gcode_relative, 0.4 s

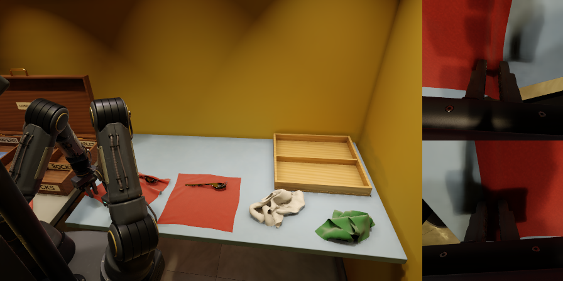R 319 10 793, 0 0 -100, 92 -40 0, 14. L 402 195 793, 0 0 -100, -92 40 0, 14. Base. Camera -357 -533 1634, 81 18 -56, 17 -98 -7

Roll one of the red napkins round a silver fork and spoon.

T1 G91 G1 X0.0 Y0.0 Z0.0 A0.0 B0.0 C0.0 S10.5
T2 G91 G1 X-0.3 Y0.6 Z0.0 A0.0 B0.0 C0.0 S10.5
